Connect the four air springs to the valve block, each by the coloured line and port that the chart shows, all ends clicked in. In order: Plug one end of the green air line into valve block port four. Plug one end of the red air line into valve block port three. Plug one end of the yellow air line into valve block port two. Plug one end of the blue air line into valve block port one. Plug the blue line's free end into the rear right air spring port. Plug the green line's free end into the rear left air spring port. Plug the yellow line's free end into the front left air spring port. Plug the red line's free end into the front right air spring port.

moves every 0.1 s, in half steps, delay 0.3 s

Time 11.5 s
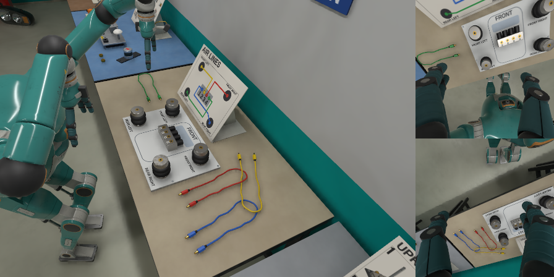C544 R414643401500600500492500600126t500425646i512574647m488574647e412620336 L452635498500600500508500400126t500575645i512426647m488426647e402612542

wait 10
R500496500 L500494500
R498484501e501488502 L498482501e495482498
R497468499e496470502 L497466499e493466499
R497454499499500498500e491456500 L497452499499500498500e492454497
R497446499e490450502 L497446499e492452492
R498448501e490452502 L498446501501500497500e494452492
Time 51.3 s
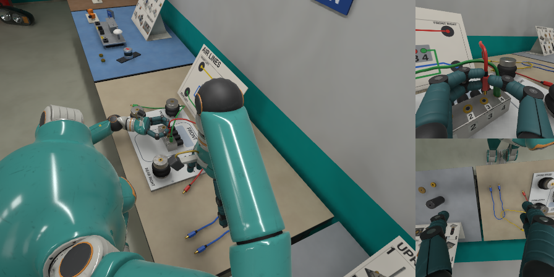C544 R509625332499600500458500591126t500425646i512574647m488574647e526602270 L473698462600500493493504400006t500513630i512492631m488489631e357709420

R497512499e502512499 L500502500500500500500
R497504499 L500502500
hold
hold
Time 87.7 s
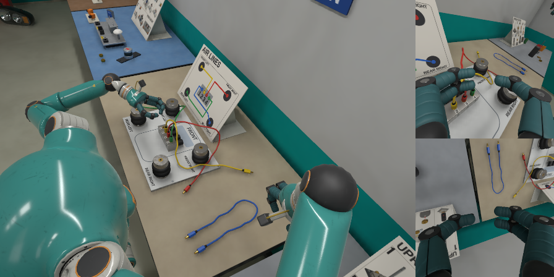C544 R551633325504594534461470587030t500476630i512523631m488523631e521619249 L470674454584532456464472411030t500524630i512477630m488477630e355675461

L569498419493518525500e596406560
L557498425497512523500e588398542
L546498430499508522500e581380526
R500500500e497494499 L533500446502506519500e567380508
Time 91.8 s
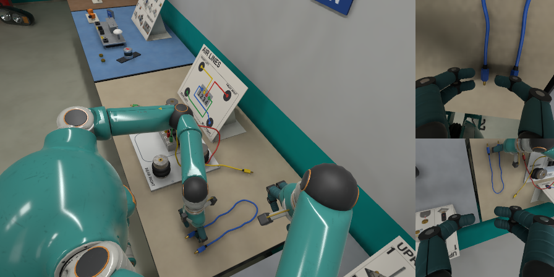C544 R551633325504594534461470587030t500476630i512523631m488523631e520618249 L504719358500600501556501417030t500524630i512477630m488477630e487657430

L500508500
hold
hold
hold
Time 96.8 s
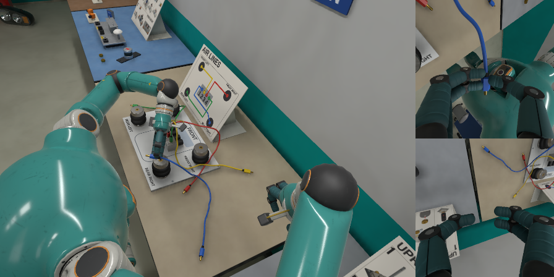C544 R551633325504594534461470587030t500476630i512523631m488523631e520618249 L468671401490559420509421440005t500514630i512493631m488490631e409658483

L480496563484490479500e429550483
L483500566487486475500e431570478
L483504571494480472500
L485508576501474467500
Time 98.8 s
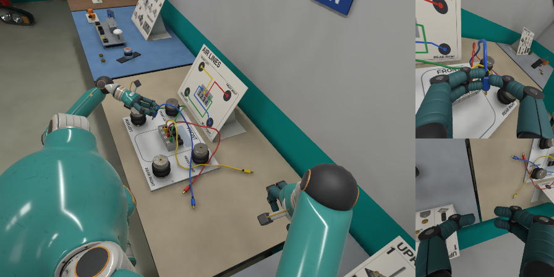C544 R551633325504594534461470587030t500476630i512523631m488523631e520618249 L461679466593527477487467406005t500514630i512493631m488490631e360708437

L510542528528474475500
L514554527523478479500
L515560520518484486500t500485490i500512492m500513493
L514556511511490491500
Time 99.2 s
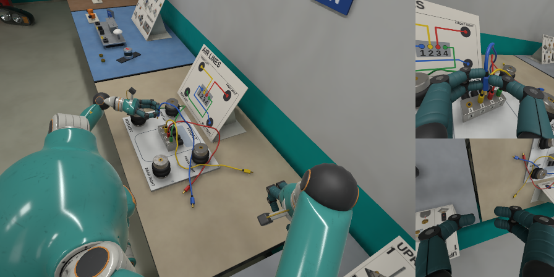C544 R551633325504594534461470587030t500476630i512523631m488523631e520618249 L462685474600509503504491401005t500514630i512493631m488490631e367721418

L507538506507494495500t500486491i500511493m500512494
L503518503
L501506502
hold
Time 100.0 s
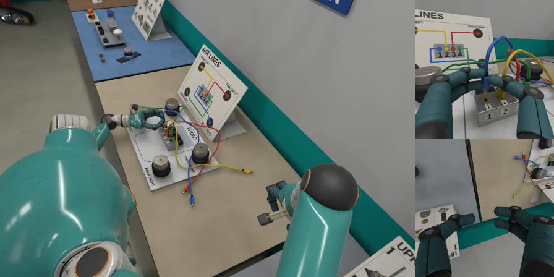C544 R551633325504594534461470587030t500476630i512523631m488523631e520618249 L465699478599498515515502401005t500514630i512493631m488490631e375726407

L497512499
L500512500
L500510500
L500512500
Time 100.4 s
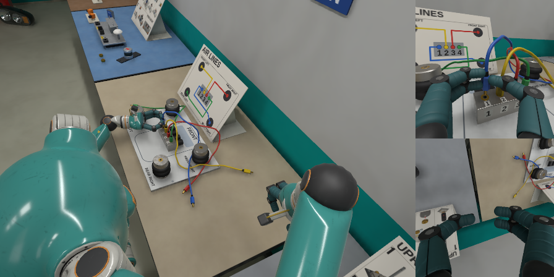C544 R551633325504594534461470587030t500476630i512523631m488523631e520618249 L465701477599497515515501401005t500514630i512493631m488490631e375726405

L500514500
L500512500i500512493m500513493
Lt500484490i500513492m500514492
Lt500482488i500514491m500516491
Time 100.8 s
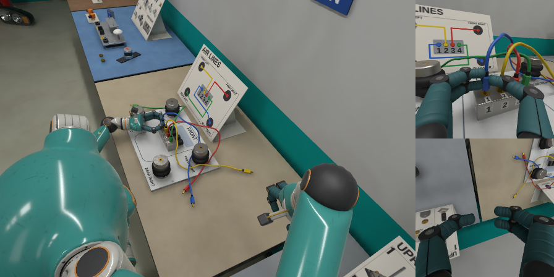C544 R551633325504594534461470587030t500476630i512523631m488523631e520618249 L465703477599497515515501401005t500514630i512493631m488490631e376727404

Lt500482487i500515490m500516490
hold
L500508500
L500514500
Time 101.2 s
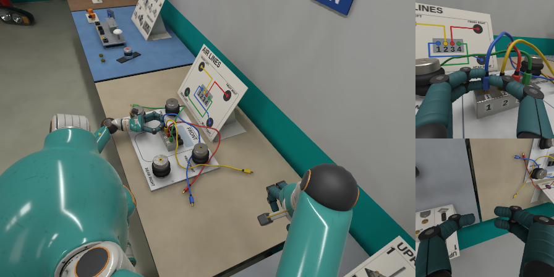C544 R551633325504594534461470587030t500476630i512523631m488523631e520618249 L465704477599497515515501401005t500514630i512493632m488490632e376727404

L500518500
L500520500
hold
hold
hold
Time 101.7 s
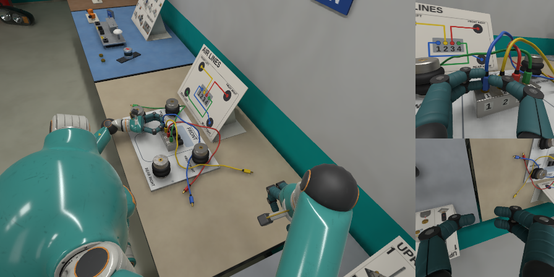C544 R551633325504594534461470587030t500476630i512523631m488523631e520618249 L465705477599496515515501401005t500514630i512493632m488490631e377727404

hold
L500516500
L500520500
L500520500
hold
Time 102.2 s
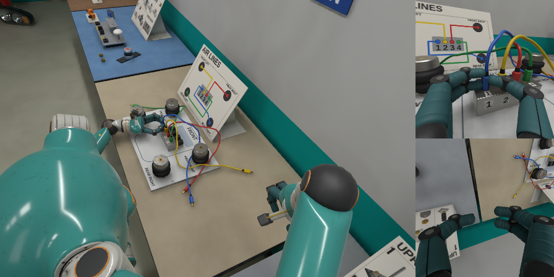C544 R551633325504594534461470587030t500476630i512523631m488523631e520618249 L465705477599497515515501401005t500514630i512493632m488490632e377727403

hold
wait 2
L500510500
L500500500
L500498500
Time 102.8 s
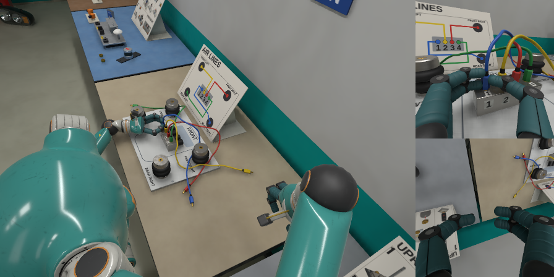C544 R551633325504594534461470587030t500476630i512523631m488523631e520618249 L465706477599496515515501401005t500514630i512493632m488490631e377727403

hold
Lt500485490i500513492m500514492
Lt500486491i500511493m500513493
Lm500512493
Lt500492494i500505495m500507495
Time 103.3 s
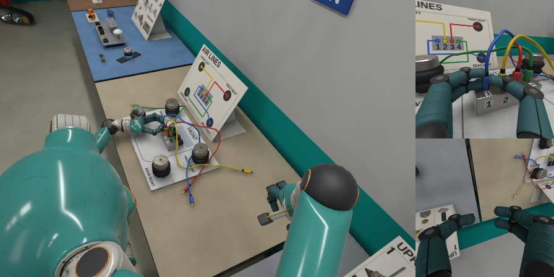C544 R551633325504594534461470587030t500476630i512523631m488523631e520618249 L465705477599497515515501401005t500514630i512493632m488490632e376727404

Lt500502498i500493498m500496498
Lt500509499i500485499m500488499
Lt500511500i500484500m500487500
Li500489501
Li500495500m500496500
Lt500501500
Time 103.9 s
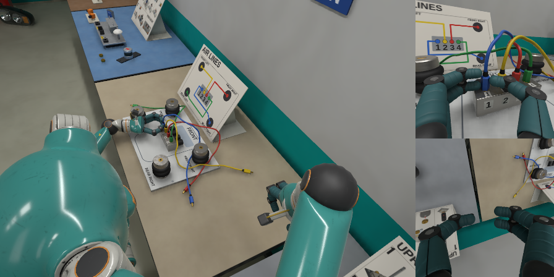C544 R551633325504594534461470587030t500476630i512523631m488523631e520618249 L465705477599497515515501401022t500520629i512482630m488481630e376727404

hold
hold
R498500501500502500500 L497498499
R496496511496510506500 L491492495
R491492524492518512500 L483484492e493498494
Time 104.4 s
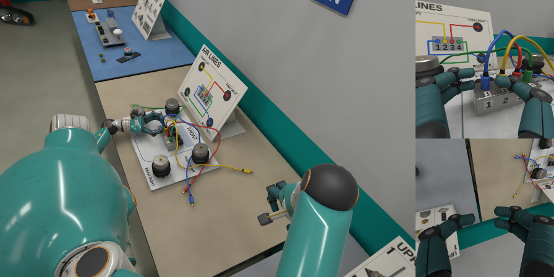C544 R551633325504594534461470587030t500476630i512523631m488523631e520618249 L465705477599497515515501401030t500524629i512477631m488477631e376727404

R477494543489522514500 L475476489e488494492
R463496560486528513500 L470468487
R452500569487536510500 L465464485
R447504574488542507500 L461462486
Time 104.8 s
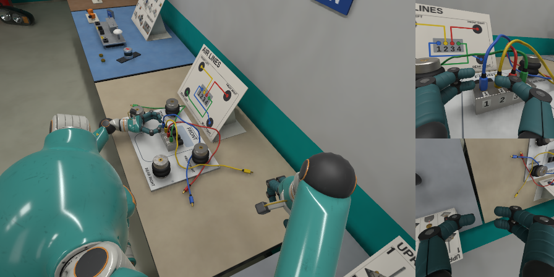C544 R549632330501596529473472592030t500476630i512523631m488523631e524617255 L462702476599497515515501401030t500524630i512477631m488477631e374726402

R445514570490546507500 L454458499501502506500
R445528570492550506500 L446458517499502513500
R448540566493550505500e510482552 L445464533499500522500
R449548564493550505500e508484553 L449472542498500529500
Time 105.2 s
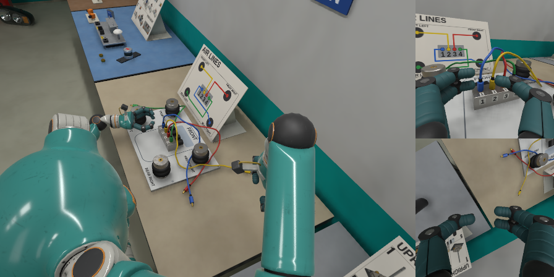C544 R537634344502598519503481598030t500476630i512523631m488523631e529612268 L453694474599499514514501401030t500524630i512477631m488477631e367723402

R450552561493548505500e509488555 L456482550497500534500
R452558560495548504500 L463490555497500538500
R454562560496548506500 L467492560501500541500
R456568559496548506500 L469494559501502543500
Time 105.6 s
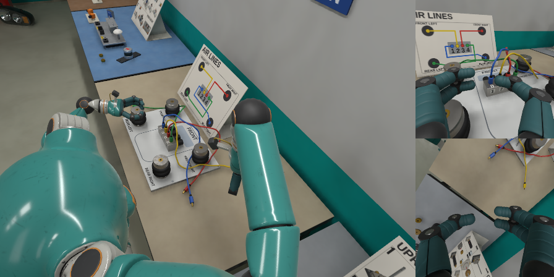C544 R526644358504599512539487591030t500476630i512523631m488523631e531609280 L442688482597520514514502401030t500524630i512477631m488477631e352711417

R455572557497548503500 L470496557502502545500
R455574557497548503500 L470496557504502544500
R454578555498548505500e501508572 L473496558504504544500
R458582553498548505500e497510573 L477500556504506544500
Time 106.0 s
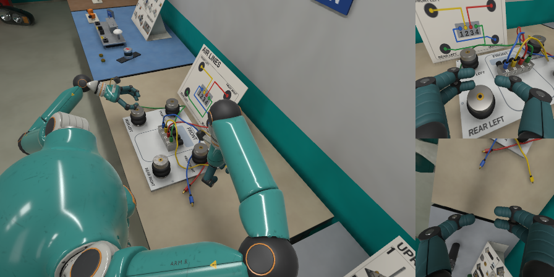C544 R516658370505600507569492572030t500476630i512523631m488523631e533609295 L435687495586550513511507401030t500524630i512477631m488477631e344693435

R459586551497544503500 L478504554501506543500
R462592547497540503500 L479508553501506543500
R468598540497536503500 L481512552502508545500
R473600534499530503500 L483516551500508546500
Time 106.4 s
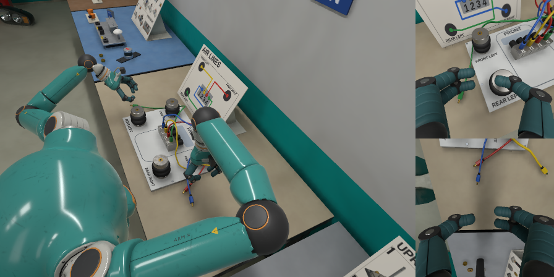C544 R507676382503600503590496544030t500476630i512523631m488523631e533612311 L428688507566574511503511401030t500524630i512477631m488477631e344674450

R480594524499522503500e499542546 L485520550500508544500
R487584515501514502500e501540532 L489526549497508543500
R494568507501508502500e504534520 L489532544497510543500
R497554503 L493538538496510541500
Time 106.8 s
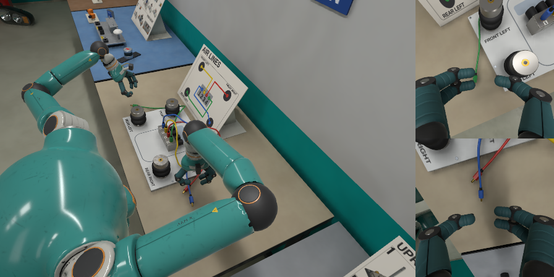C544 R500697389500600500597500523030t500476630i512523631m488523631e532621324 L424692518539592507493511401030t500524630i512477631m488477631e351659462

R500530500 L495542528496506535500
R500508500 L498544521495504528500
L499546512498502521500
L498542505499500513500
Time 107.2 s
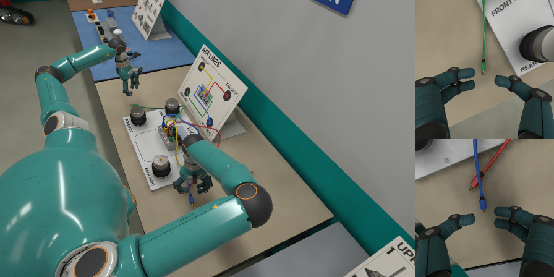C544 R499708390499600500598501519030t500476630i512523631m488523631e533627328 L422700526511599502485503401030t500524630i512477631m488477631e364647471

L498526501
L500510500
hold
hold
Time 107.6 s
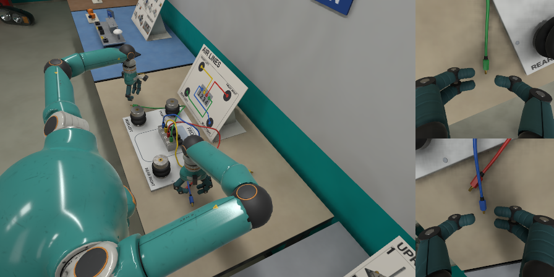C544 R499708390499600500598501519030t500476630i512523631m488523631e533627327 L421708528500600500484500401030t500524630i512477631m488477631e370644474

R495516504509498500500
R492534508519496503500
R494544507521496504500
R497546503519496505500
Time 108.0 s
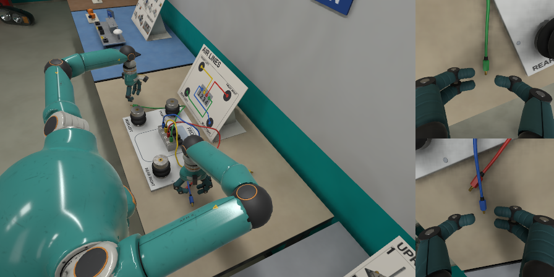C544 R499709391499600503598500520030t500476630i512523631m488523631e533628327 L421708528500600500484500401030t500524630i512477631m488477631e369644474

R496542502512496503500
R498532501
R500522500502500499500
R500514500
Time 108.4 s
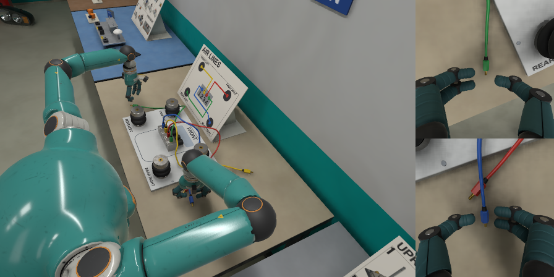C544 R498719392496599515597501522030t500476630i512523631m488523631e536636323 L421708528500600500484500401030t500524630i512477631m488477631e369644474

R500508500
hold
hold
hold
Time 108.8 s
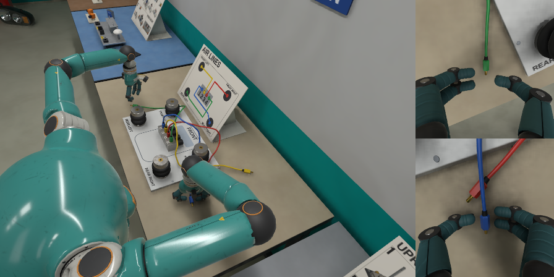C544 R498722392496599516597500522030t500476630i512523631m488523631e536638323 L421708528500600500484500401030t500524630i512477631m488477631e369644474

Rt500505500i500495500m500495500
hold
Ri500495500m500495500
Rt500503500i500495500m500495500
Rt500503500i500495500m500495500
Ri500495500m500495500
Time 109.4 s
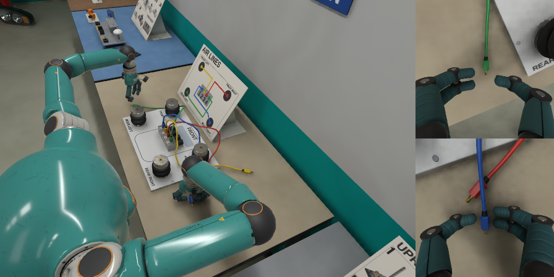C544 R498722392496599516597500522022t500480630i512519631m488519631e536638323 L421708528500600500484500401030t500524630i512477631m488477631e369644474

Rt500504500i500495500m500495500
Rt500504500i500495500m500495500
Rt500499499i500495499m500500499
Ri500494500m500500499
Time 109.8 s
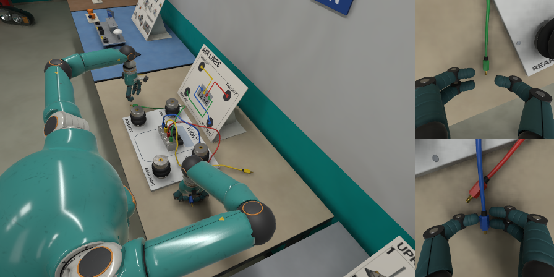C544 R498722392496599516597500522014t500483630i512514631m488514631e536638323 L421708528500600500484500401030t500524630i512477631m488477631e369644474

Rt500504497i500498498m500496497
Rt500512494i500494496m500490496
R500498500t500514493i500492494m500489495
R500492500
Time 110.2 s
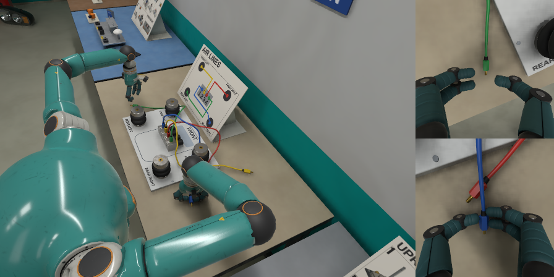C544 R498722392496599516597500522012t500482630i512509631m488513631e536638323 L421708528500600500484500401030t500524630i512477631m488477631e369644474

R500484500t500512493i500491495m500489495
R500476500t500512493i500490495e498478496
R500472500t500513492i500490494m500489494
R500468500m500488494
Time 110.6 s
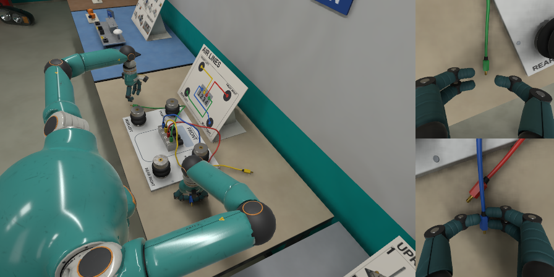C544 R498721392496599516597500522008t500485629i512509630m488511630e536637323 L421708528500600500484500401030t500524630i512477631m488477631e369644474

R500476500t500514492i500489494
R500486500
Rm500487493
Rt500515491i500488493
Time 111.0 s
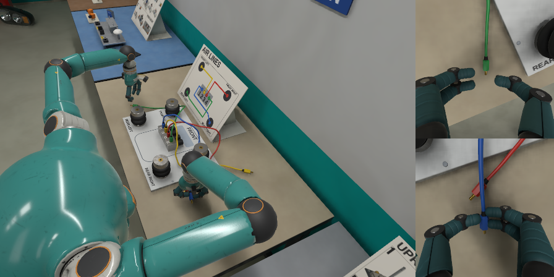C544 R498715392496599516597500522007t500486629i512509630m488511631e536633322 L421708528500600500484500401030t500524630i512477631m488477631e369644474

hold
Rm500486492
Rt500516490i500487492
hold
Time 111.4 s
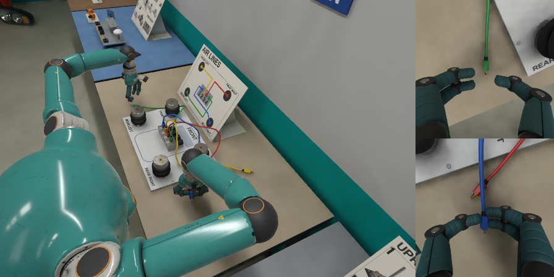C544 R498714392496599516597500522007t500486629i512509631m488511631e536632322 L421708528500600500484500401030t500524630i512477631m488477631e369644474

Rm500485492
Ri500486492
Rt500517489m500485491
hold
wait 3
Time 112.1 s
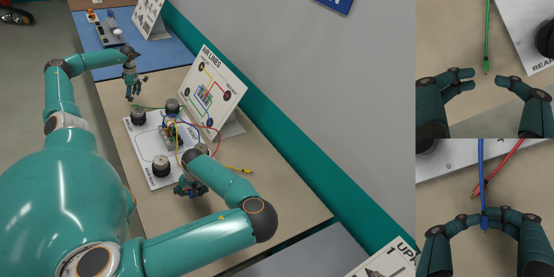C544 R498714392496599516597500522006t500487629i512508630m488511631e536632322 L421708528500600500484500401030t500524630i512477631m488477631e369644474

R500476500502498504500
R500452500505494507500
R499442503510490513500
R494444507514486522500
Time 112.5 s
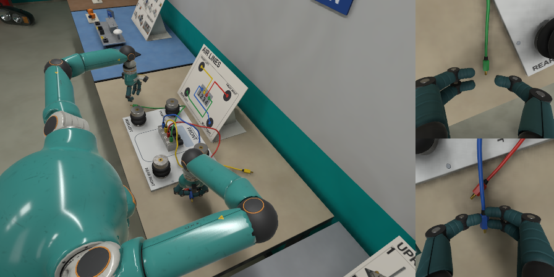C544 R498712392495599517597501523006t500487629i512508631m488511631e536632321 L421708528500600500484500401030t500524630i512477631m488477631e369644474

R490448513518480527500
R485452520524476529500
R478458525526476530500e510532469
R473462529527478532500e508540479
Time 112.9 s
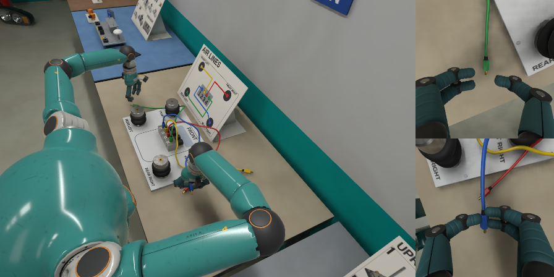C544 R496700394480595525593511534006t500487629i512508631m488511631e539631312 L421708528500600500484500401030t500524630i512477631m488477631e369644474

R471464533527478532500
R468470532527476532500
R467472534531476530500
R467474534531480530500
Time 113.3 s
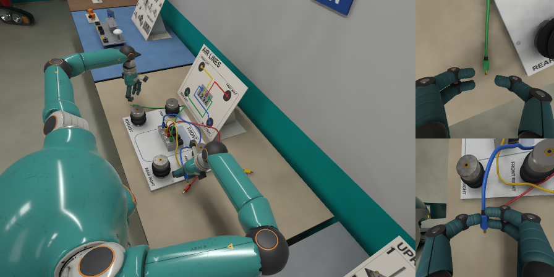C544 R490691400454581537582523552006t500487629i512508631m488511631e541640308 L421708528500600500484500401030t500524630i512477631m488477631e369644474

R465478535533480529500
R463484536534482529500
R463490536536484528500i500486491m500484491
R462494534536486528500
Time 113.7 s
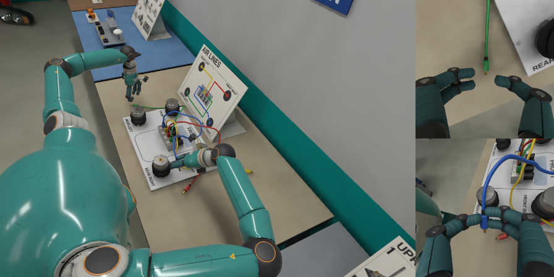C544 R483684407432559544567525570006t500487629i512508631m488511631e540655310 L421708528500600500484500401030t500524630i512477631m488477631e369644474

R462500534537488525500e472588521
R462506532540492522500
R463520529539498518500
R463528525534504513500
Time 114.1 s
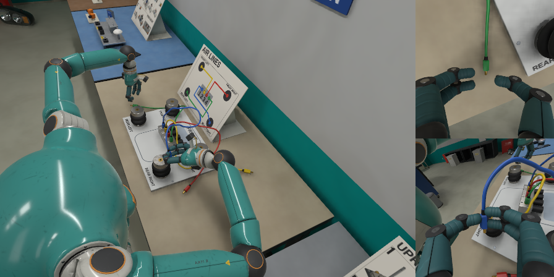C544 R475682415418531548554517583006t500487630i512508631m488511631e535674315 L421708528500600500484500401030t500524630i512477631m488477631e369644474

R469536520526506510500
R479532511520506506500
R489522505512506501500
R495510502504504500500
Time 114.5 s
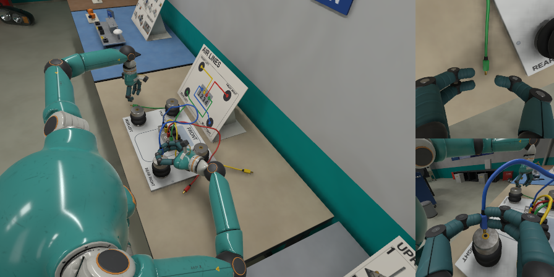C544 R467686421416509554554501584006t500487630i512508631m488511631e526692317 L421708528500600500484500401030t500524630i512477631m488477631e369644474

hold
hold
hold
hold
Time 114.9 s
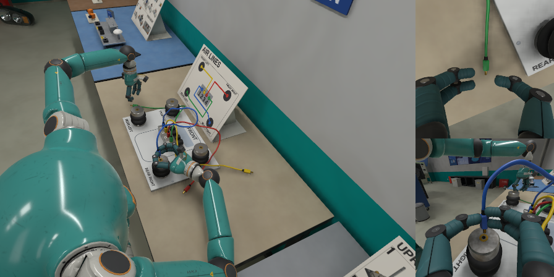C544 R466689422418505557556497582006t500487630i512508631m488511631e523697316 L421708528500600500484500401030t500524630i512477631m488477631e369644474

hold
R505500496503498503500
R508500492505498507500
R509502492503500507500
R508502492503500507500
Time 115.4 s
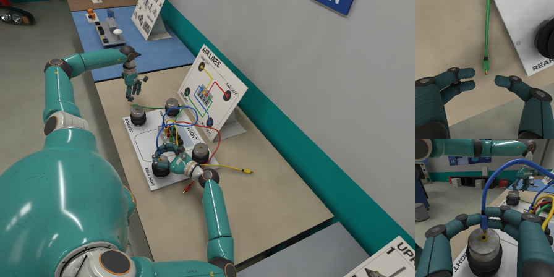C544 R466689422418505556556497583006t500487630i512508631m488511631e522698315 L421708528500600500484500401030t500524630i512477631m488477631e369644474

R507500495
R502502499
R500504500
R498508501
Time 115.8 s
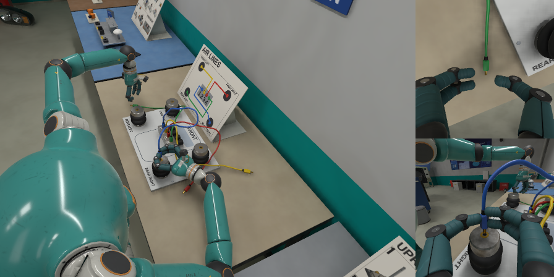C544 R468689420417499556556498583006t500487630i512508631m488511631e520701314 L421708528500600500484500401030t500524630i512477631m488477631e369644474

R500512500
R500514500
R500510500
hold
